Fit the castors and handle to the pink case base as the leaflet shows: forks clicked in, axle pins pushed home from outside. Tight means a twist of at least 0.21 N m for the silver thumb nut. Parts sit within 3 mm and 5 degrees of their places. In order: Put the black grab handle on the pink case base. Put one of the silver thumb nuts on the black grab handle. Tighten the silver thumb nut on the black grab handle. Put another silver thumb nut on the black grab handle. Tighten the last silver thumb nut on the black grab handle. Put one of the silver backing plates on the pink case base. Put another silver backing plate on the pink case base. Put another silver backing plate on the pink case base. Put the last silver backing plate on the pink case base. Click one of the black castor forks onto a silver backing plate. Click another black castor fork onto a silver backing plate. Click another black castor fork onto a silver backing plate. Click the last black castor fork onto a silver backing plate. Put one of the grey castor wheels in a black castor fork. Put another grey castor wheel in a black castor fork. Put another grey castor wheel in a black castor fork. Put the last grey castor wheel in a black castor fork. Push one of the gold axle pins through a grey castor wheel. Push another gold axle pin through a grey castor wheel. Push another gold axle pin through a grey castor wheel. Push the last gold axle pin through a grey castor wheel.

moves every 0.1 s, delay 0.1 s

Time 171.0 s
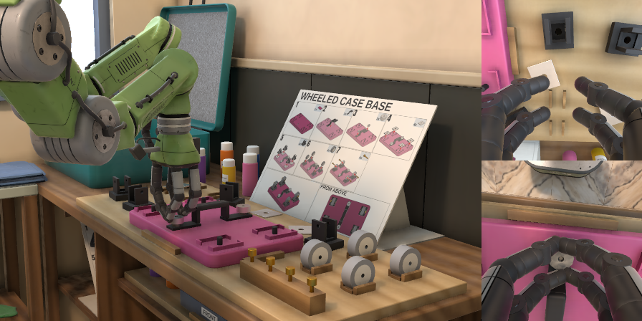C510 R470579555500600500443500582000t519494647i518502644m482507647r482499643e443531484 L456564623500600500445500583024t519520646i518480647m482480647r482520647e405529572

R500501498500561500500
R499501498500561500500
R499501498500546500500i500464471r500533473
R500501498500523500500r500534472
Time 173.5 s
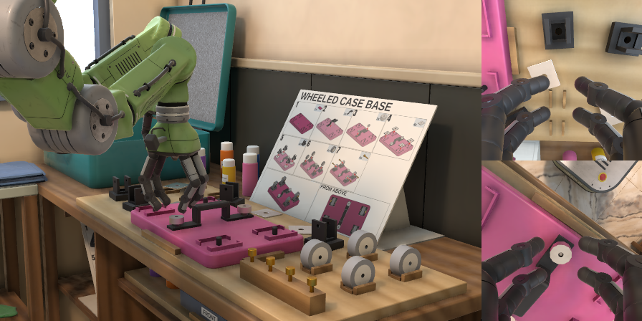C510 R469573553500600500403500526034t518476647i518525646m482525647r482475646e442526482 L456564623500600500445500583024t519520646i518480647m482480647r482520647e405529572

R499499498500449500500
R499499497500450500500
R499498498500450500500
R499499497500450500500
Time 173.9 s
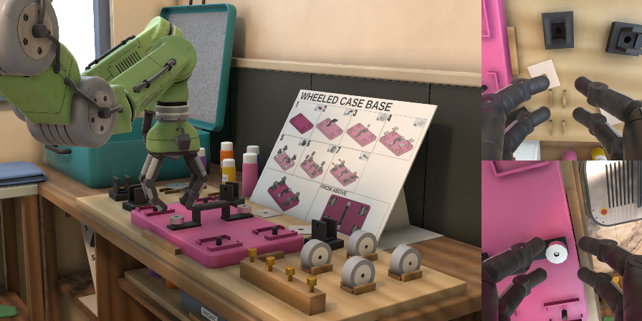C510 R469573553500600500407500463034t518476647i518525646m482525647r482475646e442523481 L456564624500600500445500583024t519520646i518480647m482480647r482520647e405529572

R499499497500450500500
R499499497500449499500
R499498498501449500500
R498499497500450500500
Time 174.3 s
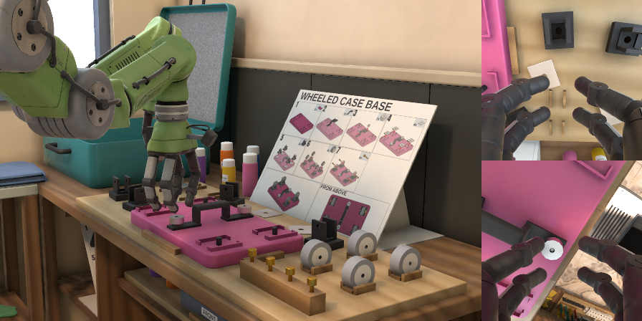C510 R469573552500600500463500407034t518476647i518525646m482525647r482475646e442520480 L456564623500600500445500583024t519520646i518480647m482480647r482520647e405529572

R499499497500450500500
R499499497500450500500
R499499498500450500500
R499499498500449500500
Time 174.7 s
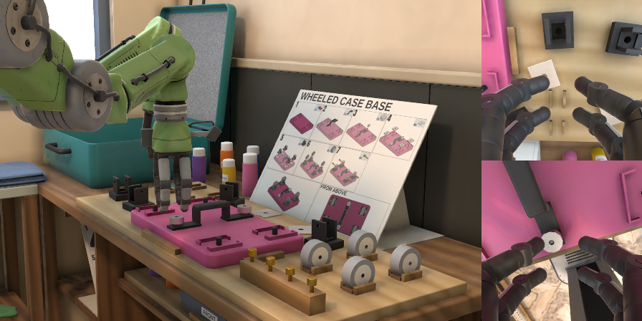C510 R468573551500600500533500406034t518476647i518525646m482525647r482475646e441518479 L456564623500600500445500583024t519520646i518480647m482480647r482520647e405529572

R499499498500450500500
R499498498501457500500
R499499498501468500500
R499499498500481500500
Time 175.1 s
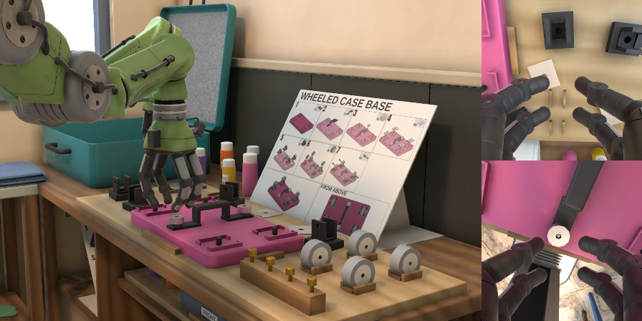C510 R468572551500600500586500448034t518476647i518525646m482525647r482475646e441515478 L456564624500600500445500583024t519520646i518480647m482480647r482520647e405529572

hold
hold
R500501499
R500506499
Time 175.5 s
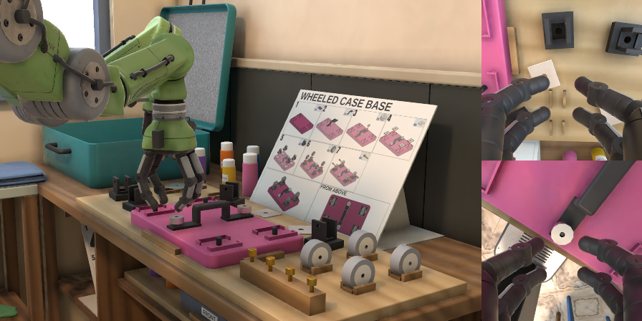C510 R468572550500600500593500464034t518476647i518525646m482525647r482475646e441514478 L456564623500600500445500583024t519520646i518480647m482480647r482520647e405529572

R500511498
R500516498
R500518499
R500515499
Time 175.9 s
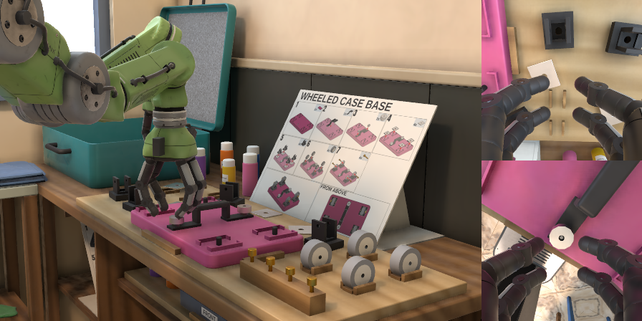C510 R468576550500600500593500463034t518476647i518525646m482525647r482475646e441516478 L456564623500600500445500583024t519520646i518480647m482480647r482520647e405529572

R499509499
R499504499
hold
hold
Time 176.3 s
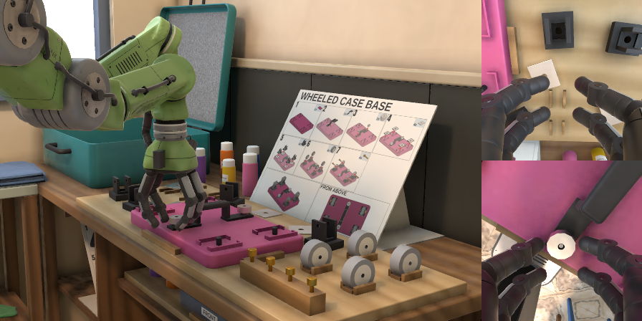C510 R468581550500600500593500463034t518476647i518525646m482525647r482475646e441518478 L456564624500600500445500583024t519520646i518480647m482480647r482520647e405529572

hold
Rt500505500i500495500m500495500r500505500
Ri500490500r500510500
Rt500506500m500495500r500505500
Rt500505500i500499500m500495500r500505500
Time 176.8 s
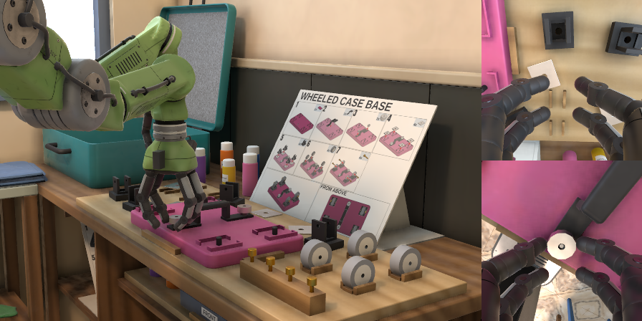C510 R468581550500600500593500463029t518478647i518522646m482522647r482478646e441518478 L456564623500600500445500583024t519520646i518480647m482480647r482520647e405529572

Rt500501500i500501500m500495500r500503500
Rt500508497i500488496m500490497r500510497
Rt500520491i500469486m500474487r500526487
Rt500530484i500457474m500464476r500537476
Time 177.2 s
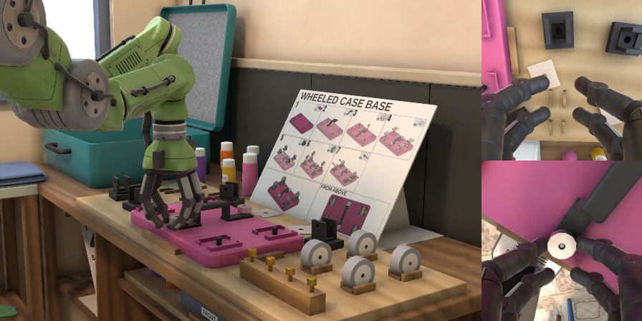C510 R468581550500600500593500463023t518481647i518520647m482515646r482486646e441518478 L456564623500600500445500583024t519520646i518480647m482480647r482520647e405529572

Rt500528485i500460477m500474483r500526483
Rt500527487i500462479m500478487r500523487
Rt500525488i500464481m500479489r500521488
Rm500480489r500520489
R499499499500507500500t500524489i500465482m500480489r500519489
R497499500500518500500t500523490i500466484m500481490r500518490
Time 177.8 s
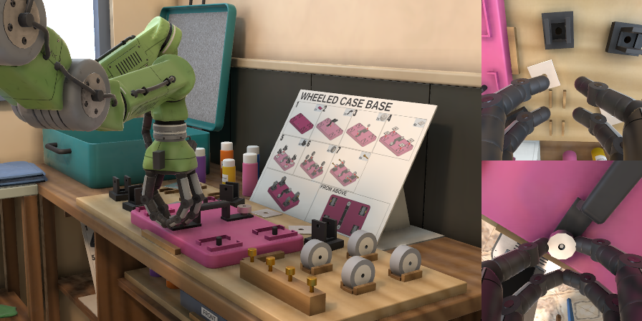C510 R468581550500600500593500463020t518483646i518518646m482506642r482496642e441518478 L456564624500600500445500583024t519520646i518480647m482480647r482520647e405529572

R497499500500520500500i500467484m500482490
R498499500501512500500t501522490i500468484m500483491r500517491
Ri500469485m500484492r500516492
Rt502521491i500470486m500485492r500515492
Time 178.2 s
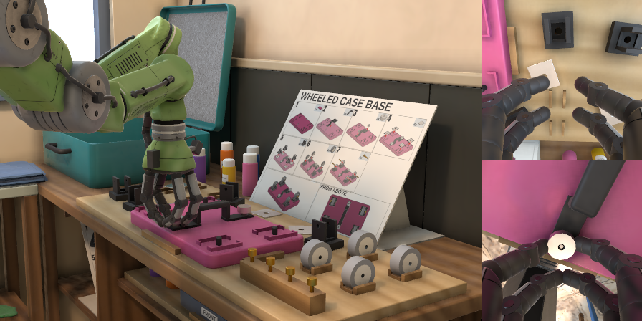C510 R467581551500600500584500445021t517482647i518518647m482506642r482496642e441518478 L456564624500600500445500583024t519520646i518480647m482480647r482520647e405529572

Rt502520491r500514492
R499499499500506500500t501520492i499472487m500486493r500513493
R498499500500517500500t501519492i499472487m500487493
R497499500500519500500i499472488
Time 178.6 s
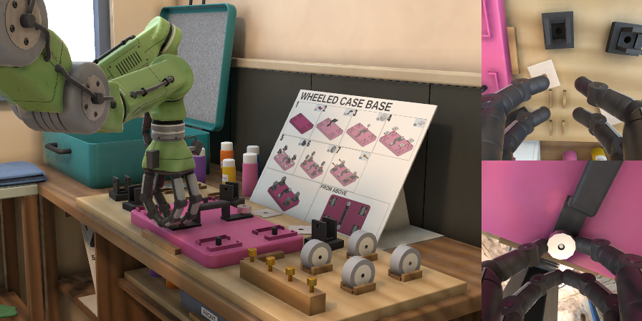C510 R467581551500600500582500443021t517482647i518518647m482506642r482495642e441519478 L456564623500600500445500583024t519520646i518480647m482480647r482520647e405529572

R498499499500512500500i499473488m500488494r500512494
Ri499473488
Rt502519492i499473488
Ri498473488
